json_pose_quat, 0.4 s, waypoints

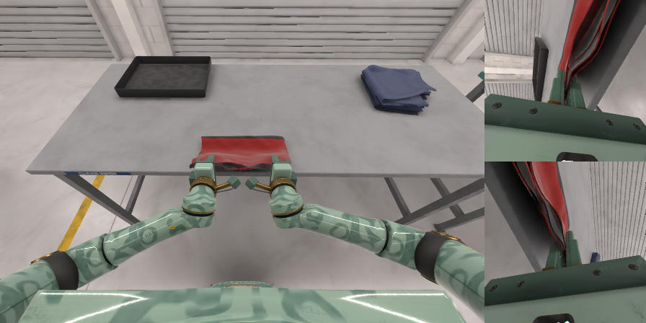R 496 -105 878, 94 1 -35, 35 0 94, 5. L 497 100 879, 94 -1 -34, -34 0 -94, 5. Base. Head 0 54. Camera 134 0 1377, 58 0 -81, 0 -100 0
{"right": {"position": [0.496, -0.105, 0.878], "rotation": [0.403, 0.579, 0.581, 0.406], "gripper": 0.005}, "left": {"position": [0.497, 0.100, 0.879], "rotation": [0.402, -0.579, 0.580, -0.410], "gripper": 0.005}, "base": [0.000, 0.000, 0.000], "head": [-0.001, 0.948]}

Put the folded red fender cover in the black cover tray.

{"right": {"position": [0.564, -0.105, 1.011], "rotation": [0.404, 0.578, 0.581, 0.406], "gripper": 0.000}, "left": {"position": [0.565, 0.100, 1.013], "rotation": [0.401, -0.576, 0.582, -0.411], "gripper": 0.000}, "head": [0.001, 0.948]}
